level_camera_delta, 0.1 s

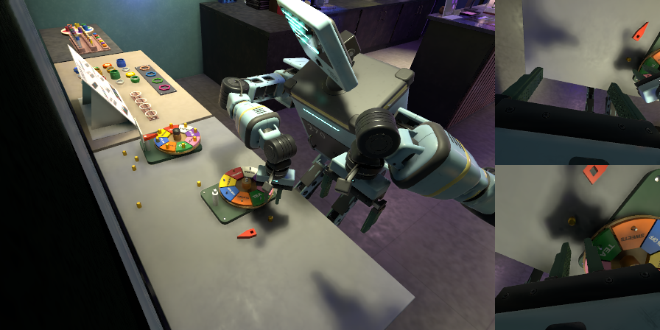R 110 666 605, 0 100 0, -99 0 16, 24. L 243 475 409, 0 100 0, -58 0 82, 110. Base. Camera 740, 3 65 76, 100 -5 0

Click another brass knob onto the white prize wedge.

R500523476499500500500 L500500500 B500500500
